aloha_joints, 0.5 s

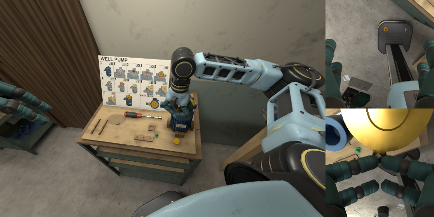R joints 91 63 -82 125 95 -97 -153, 385 -211 1006, 0 0 -100, -81 -59 0, 2, tips 19 -9 109, 19 9 109, -19 9 109, -19 -9 109. L joints 152 49 -116 109 -46 101 -35, 362 196 1205, 0 0 -100, 0 -100 0, 112, tips 19 66 131, 19 -66 131, -19 -66 131, -19 66 131. Torso joints 693. Base. Head -24 49. Camera 124 -32 1390, 60 -27 -75, -41 -91 0
[2.659, 0.857, -2.025, 1.908, -0.808, 1.755, -0.608, 1.00, 0.019, 0.066, 0.131, 0.019, -0.066, 0.131, -0.019, -0.066, 0.131, -0.019, 0.066, 0.131, 1.588, 1.095, -1.430, 2.189, 1.665, -1.695, -2.673, 0.02, 0.019, -0.009, 0.109, 0.019, 0.009, 0.109, -0.019, 0.009, 0.109, -0.019, -0.009, 0.109, 0.693, 0.000, 0.000, 0.000, -0.421, 0.850]

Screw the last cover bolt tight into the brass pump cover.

[2.659, 0.856, -2.024, 1.908, -0.808, 1.755, -0.608, 1.00, 0.019, 0.066, 0.131, 0.019, -0.066, 0.131, -0.019, -0.066, 0.131, -0.019, 0.066, 0.131, 1.579, 1.050, -1.426, 2.115, 1.655, -1.701, -1.766, 0.00, 0.019, -0.006, 0.107, 0.019, 0.005, 0.106, -0.019, 0.004, 0.106, -0.019, -0.005, 0.106, 0.693, 0.000, 0.000, 0.000, -0.421, 0.850]
